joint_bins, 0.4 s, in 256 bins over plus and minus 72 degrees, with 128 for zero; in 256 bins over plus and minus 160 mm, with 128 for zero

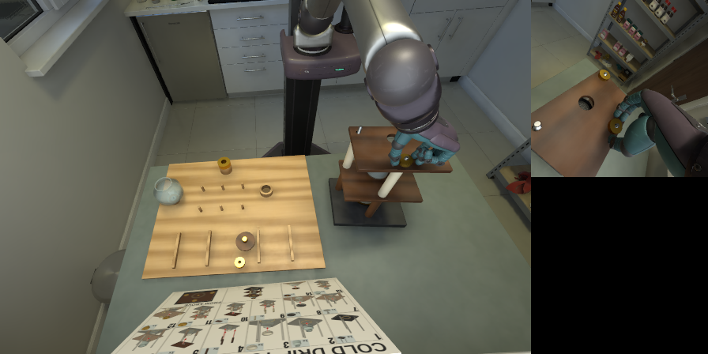R joints 1 53 -1 44 37 89 -102, 663 89 277, 1 -1 -100, -11 99 -1, 33, tips 15 23 124, 24 70 125, 6 71 125, -10 40 66, -22 39 60. Torso joints 763. Base. Camera 957 -191 662, -58 -2 -82, 5 100 -5

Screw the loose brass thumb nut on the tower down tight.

128 130 129 124 127 132 126 86 128 128 128 128 128 128 128 128 128 128 128 128 128 128 128 128 128 128 128
